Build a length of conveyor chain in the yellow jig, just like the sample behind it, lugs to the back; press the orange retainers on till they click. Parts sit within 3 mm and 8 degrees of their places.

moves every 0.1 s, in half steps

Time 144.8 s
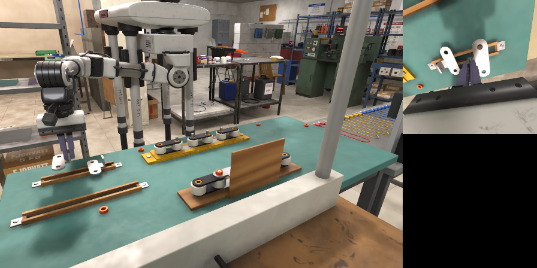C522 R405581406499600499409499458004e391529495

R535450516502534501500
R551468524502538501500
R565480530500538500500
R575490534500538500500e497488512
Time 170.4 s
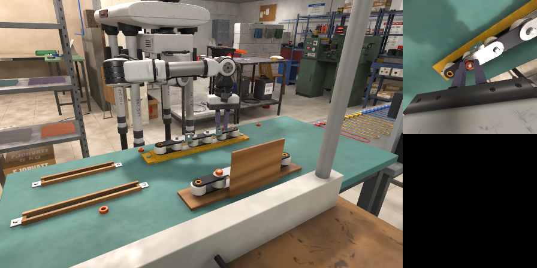C522 R519584469500600500402500480019e430530457

hold
hold
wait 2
R500506500
R500502500
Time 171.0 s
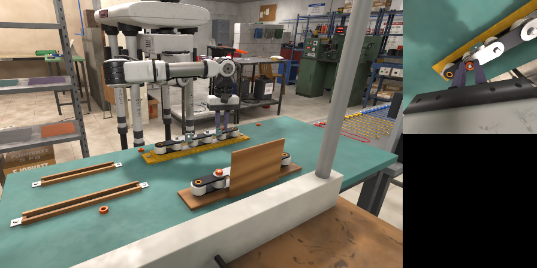C522 R519584469500600500402500480019e430530457

R500500500
hold
R500498500
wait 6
R500496500502500501515
hold
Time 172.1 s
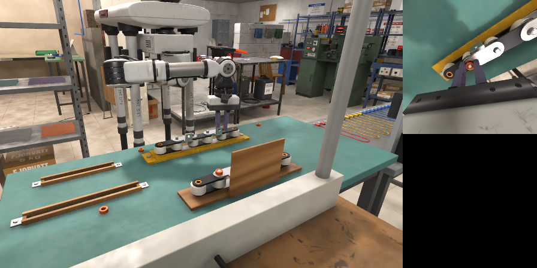C522 R519584469499600501402500480019e430530457

hold
hold
R500500500
hold
R500494500
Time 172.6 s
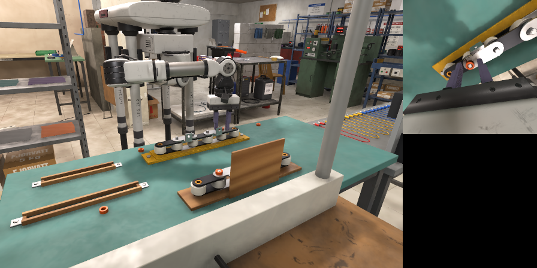C522 R519584469499600501402500480034e430530457

R500480500
R503462503498498499500
R509444510
R525444525500498500500
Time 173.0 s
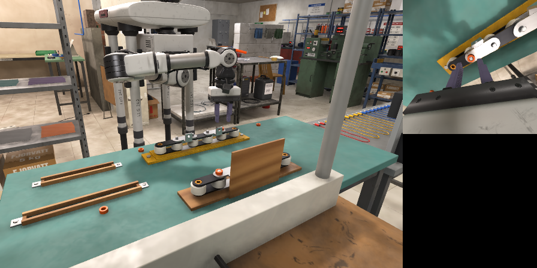C522 R520574471500600500402500480034e431526457

R544464546
R559486562502498501500e579478475
R568498572500496500500e594478475
R573502576e603478479
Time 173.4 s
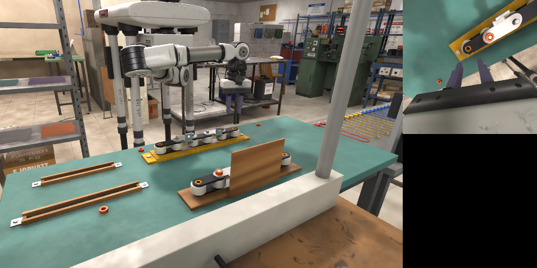C522 R533571484499600500403500477034e446520453

R574504579501498498500
R574504579503498499500
R575504577
R574504579500496500500
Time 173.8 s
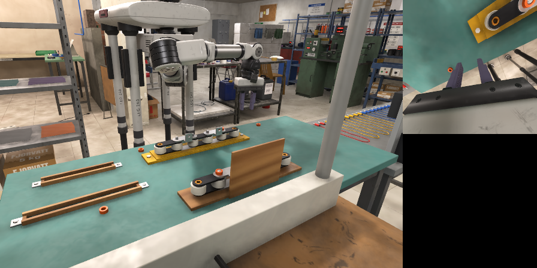C522 R549572501499600501403500476034e470514452

R574506579e615490514
R569514575501498498500
R565526569501498498500
R552532553
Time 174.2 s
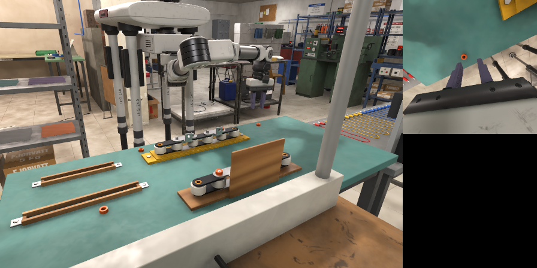C522 R563576516499600500403500474034e494513456

R534530533501498498500
R515520517
R504508506
hold
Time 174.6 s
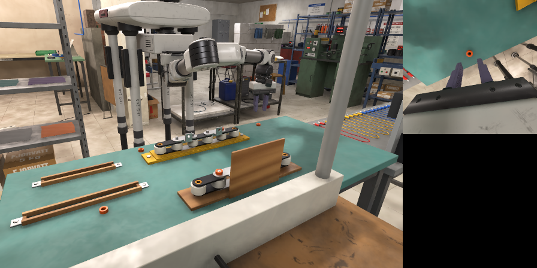C522 R566580519500600501404500474034e501514458

hold
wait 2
R500510500
R500524500
R502544501
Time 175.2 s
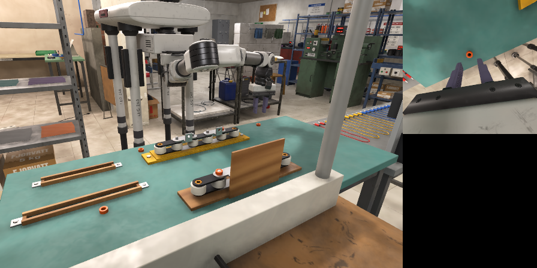C522 R567583519500600501404500474034e501515457

R503560499
R501562498499500502500
R500552500
R500536500
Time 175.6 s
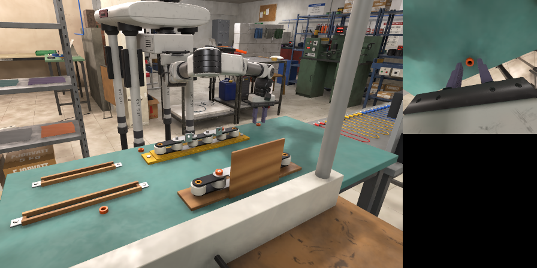C522 R567595519499600501404499474034e503520457

R500522500
R500510500
R500504500
hold
R500500500500500500466
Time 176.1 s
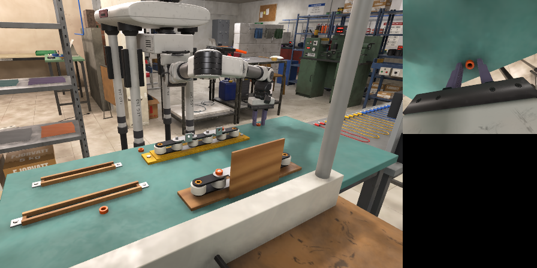C522 R567597519499600501404500473034e504522457

hold
hold
hold
hold
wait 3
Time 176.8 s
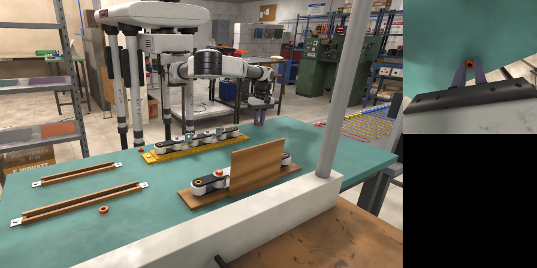C522 R567597519499600501404500473019e504522457

R500484500
R500464500
R498436499e487476501
R493414495e478466502
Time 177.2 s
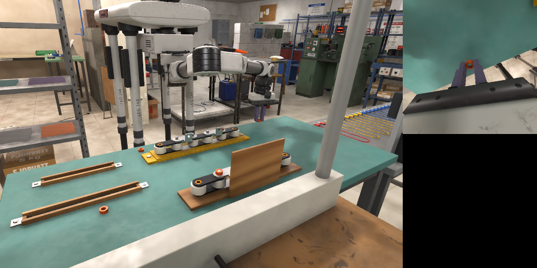C522 R567590519500600501404500473019e503518457

R478410480e458464496
R461424463
R440452444500500500500
R425478429
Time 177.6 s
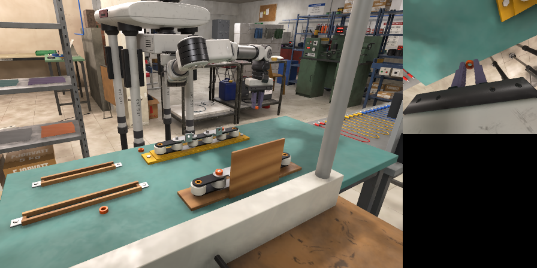C522 R559574512500600501404500473019e489512455

R417494422
R417500422e377522484
R417500422e378528492
R417500422e376528502
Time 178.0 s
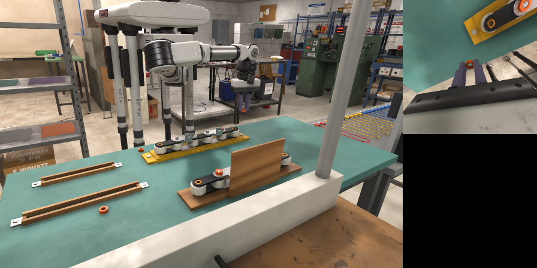C522 R541573496500600501404501473019e463517451

R417502422e376526513
R417502422e382528522
R417500422e385530530
R417500422e391530536
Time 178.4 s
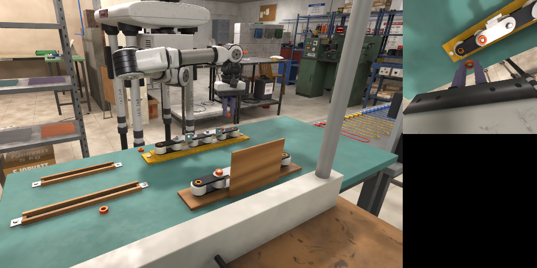C522 R524573479500600501404501473019e437523455

R417502422497500501500e399528542
R422508426e412530543
R439518443
R460524460
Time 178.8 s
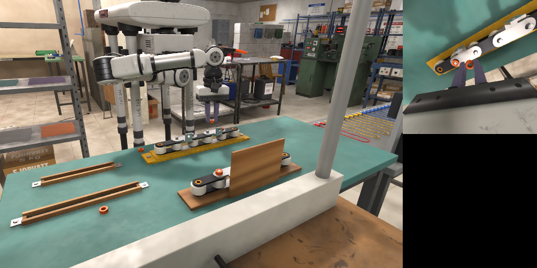C522 R508575464501600500404501473019e418530464

R480520479
R492514493
hold
R500502500
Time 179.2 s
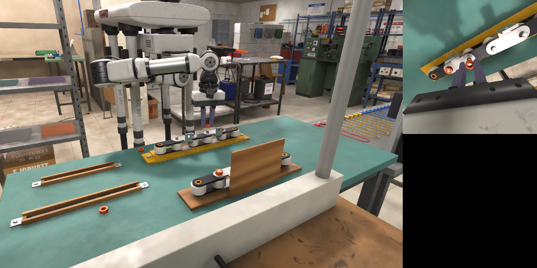C522 R505578462500600500404500473019e416532466

hold
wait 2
R503508499
R503514499
R503518499
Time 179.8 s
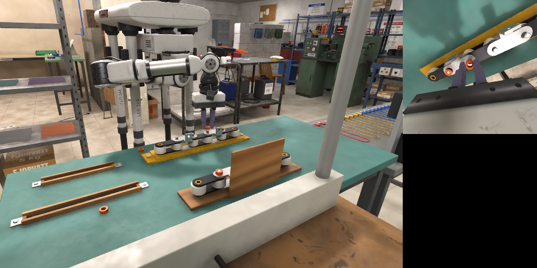C522 R505580461500600500404500473019e416532465

R500518500
R500518500
R500516500
R501516498
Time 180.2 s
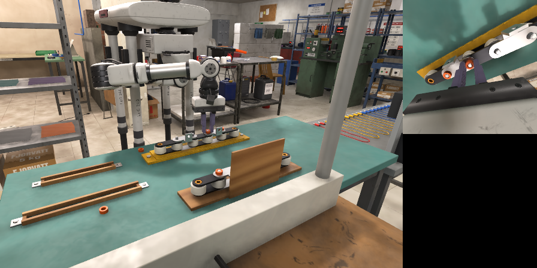C522 R505583462500600500404500473019e416534465

R501514498
R501516498
hold
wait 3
R501506498
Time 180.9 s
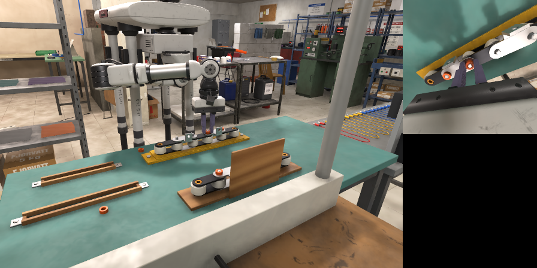C522 R505584462500600500404500473019e416534465

R500502500
R500500500
hold
R501498498
hold
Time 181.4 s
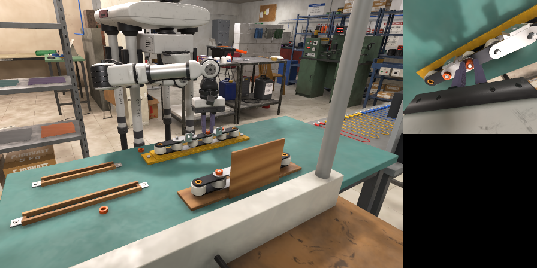C522 R505584461500600500404500473019e416534465

hold
R500496500
hold
hold
hold
R500500500
hold
hold
hold
R500500500500500500515
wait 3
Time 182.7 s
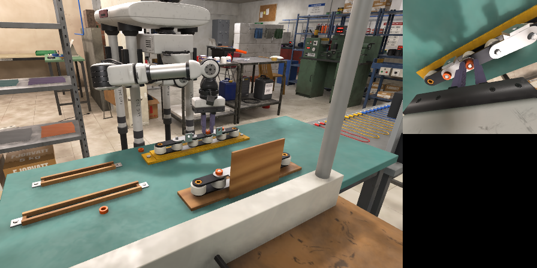C522 R505584462500600500404500473021e416534465

hold
hold
R500494500
R500478500
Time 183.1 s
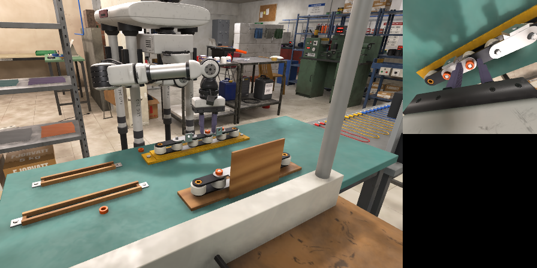C522 R505584461500600500404500473034e416534465

R496460499
R486442497
R467442491e472468528
R437462486e443460557
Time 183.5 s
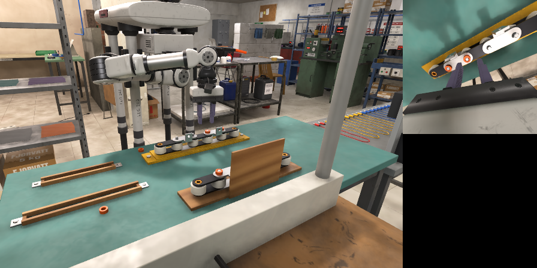C522 R502573461500600500404500473034e413528468

R411484480
R396496476e421500585
R392502474e426494593
R389506475502500501500e435500593
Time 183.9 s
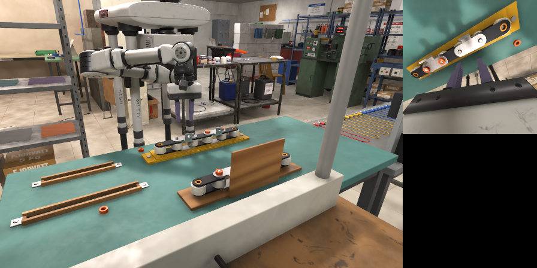C522 R481571456501600500404500473034e397526486

R389506475
R390508473e454512583
R394514475e462494584
R399526477e470498574
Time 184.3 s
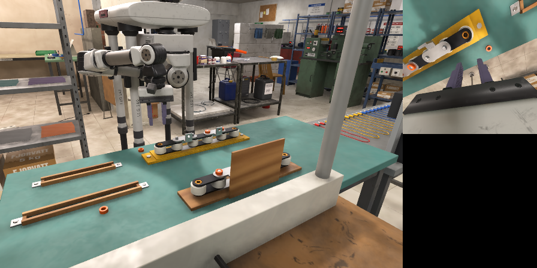C522 R458573451501600501404501473034e387527504

R416534479e479516552
R445534487e485524533
R473524493
R490512498
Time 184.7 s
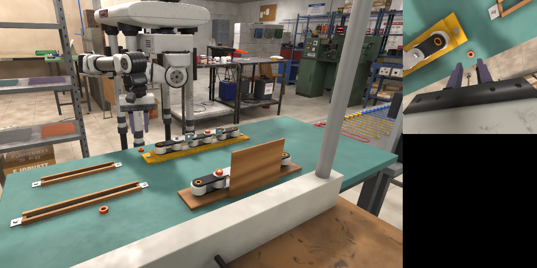C522 R445580448501600500404501473034e383531512

hold
R500500500
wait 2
R500510500
R500522500
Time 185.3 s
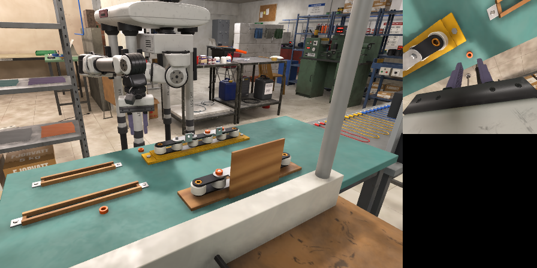C522 R445581448500600500404500473034e383532512

R499544502
R500560504
R501560503
R501550503
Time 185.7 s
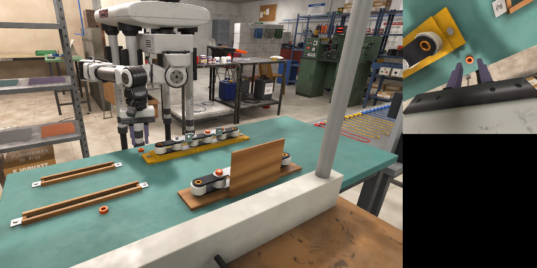C522 R445592448500600501404500473034e382537513

R500536500
R500522500
R500510500
hold
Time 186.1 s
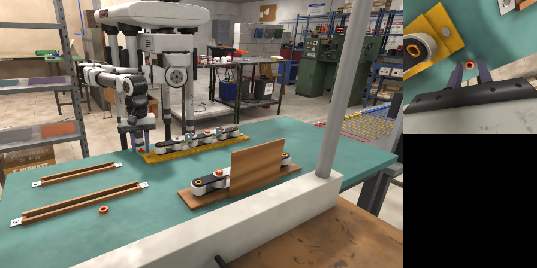C522 R445597448500600500404500473034e382539513

hold
R500500500500500500466
hold
hold
hold
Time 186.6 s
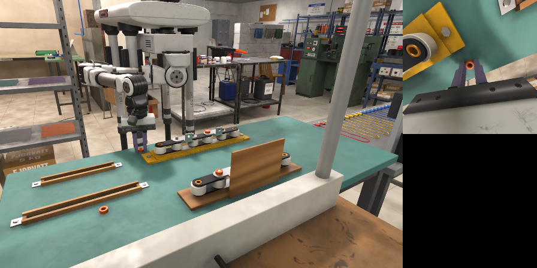C522 R445597448500600500404500473019e382539513

hold
hold
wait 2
R500486500
R500466500
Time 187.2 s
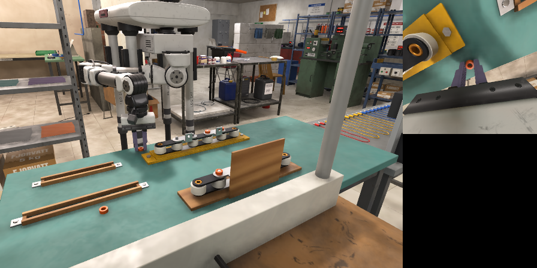C522 R445595448500600500404500473019e382539513

R502436501
R506414500
R526410504
R549422507
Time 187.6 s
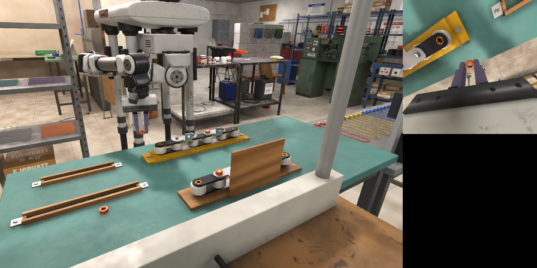C522 R449578449500600500404500473019e383530512

R577450507
R600476509e533474427
R610492511500500500500e541480417
R611498512
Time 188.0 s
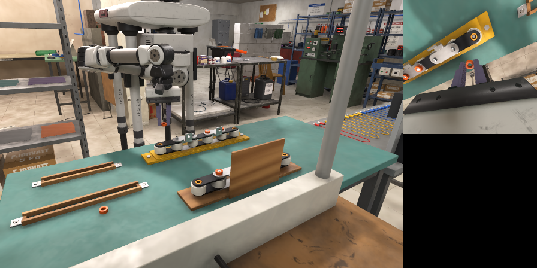C522 R469573451499600500404499474019e390523498

R611504514
R605508512
R581516508
R553524506
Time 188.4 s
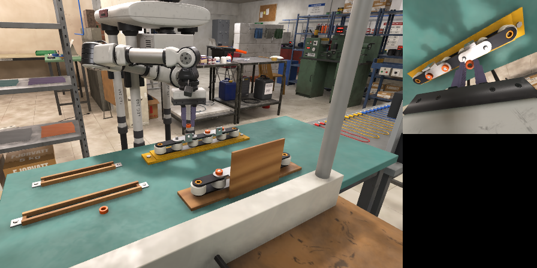C522 R489575453499600500404499473019e403519481

R527522502
R511514500
hold
hold
R500500500
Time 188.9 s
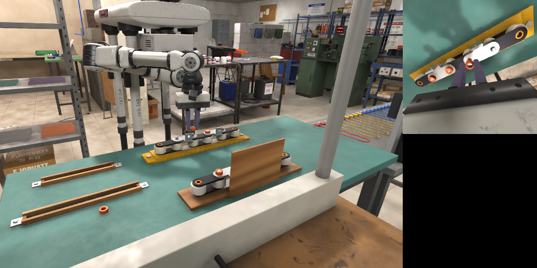C522 R491578453500600500404500474019e405520478

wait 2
R501508503
R501518503
R501520503
R502518501
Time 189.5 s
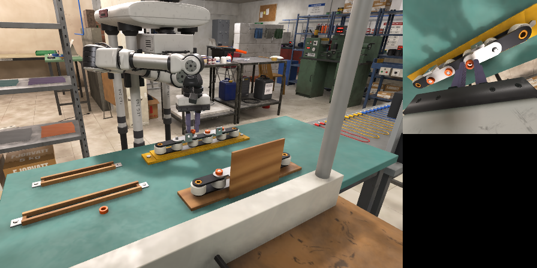C522 R491580453500600500404500473019e405521478

R500518500
R500518500
R500522500
R500514500
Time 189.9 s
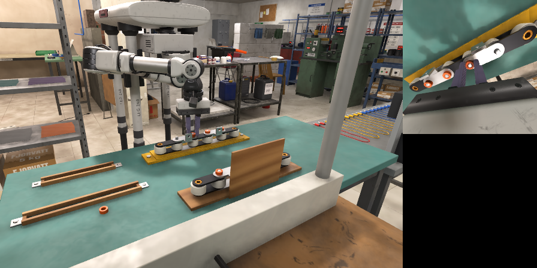C522 R491584454500600500404500473019e405522477

R500514500
hold
hold
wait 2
R500506500
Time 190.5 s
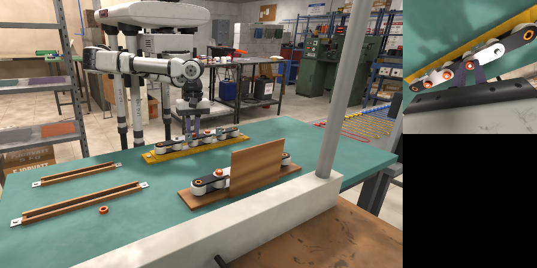C522 R491584454500600500404500473019e405522477

R500502500
hold
R500500500
R500498500
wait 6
R500498500500500500515
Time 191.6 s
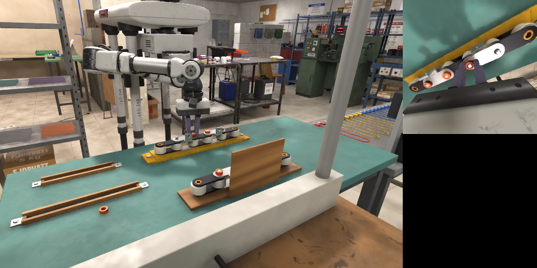C522 R491584454500600500404500473019e405522478

hold
hold
R500498500
hold
hold
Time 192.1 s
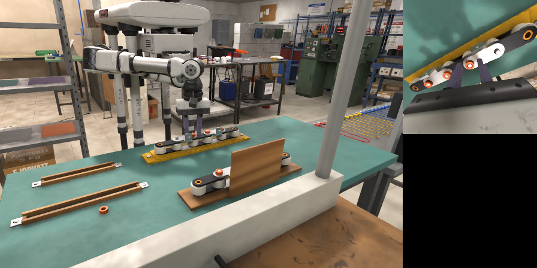C522 R491584454500600500404500473034e405522478

R500494500
R500480500
R500462496
R494444489
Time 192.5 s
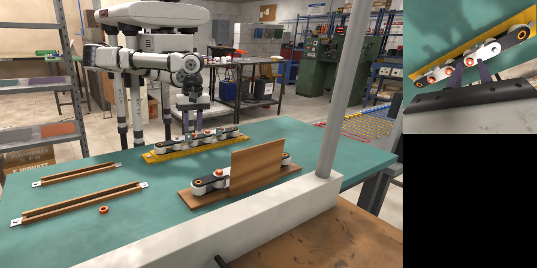C522 R491578453500600500404500474034e405520478

R484446474
R472462452
R461484431
R452498416
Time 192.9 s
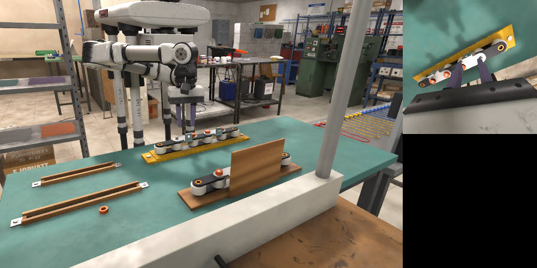C522 R485571442500600500404500473034e404518480

R447504410
R448506408
R448506408e504518489
R448506408e509520484
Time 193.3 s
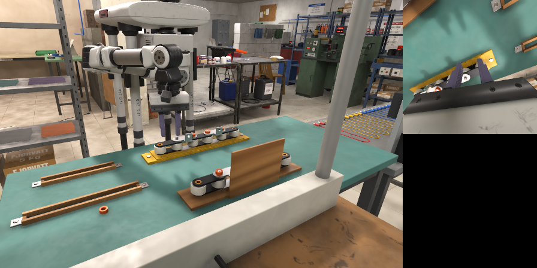C522 R473572422500600501404500474034e404522479

R448506408
R448506408
R448506408
R449506407
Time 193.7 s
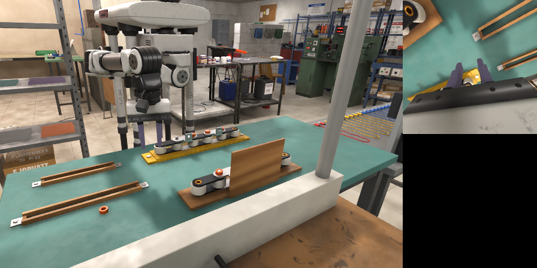C522 R462573403500600501404500474034e407524474

R449506407
R449506407
R448508408
R448508408
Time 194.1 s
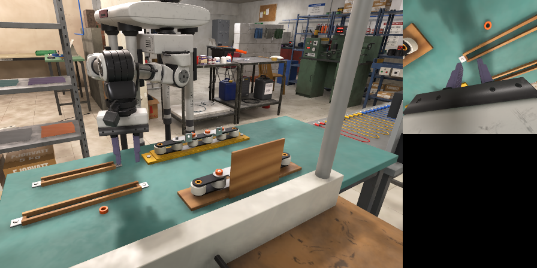C522 R451575384500600501404500474034e415526467

R452512410
R456520416
R463524431
R475522455497502501500
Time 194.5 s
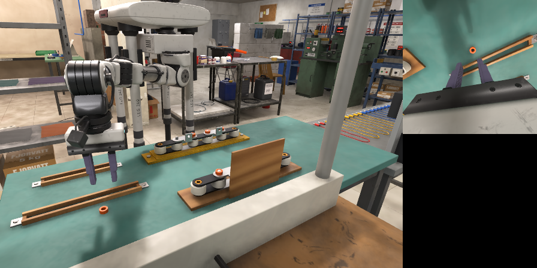C522 R443578369500600501404501474034e429529457

R488514476
R496506490
hold
hold
hold
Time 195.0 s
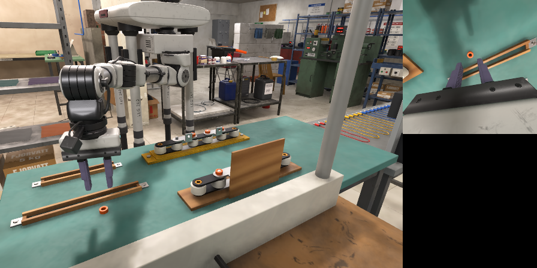C522 R441580366500600500403500474034e433531456

hold
R500510500
R500524500
R499546502
R499560504
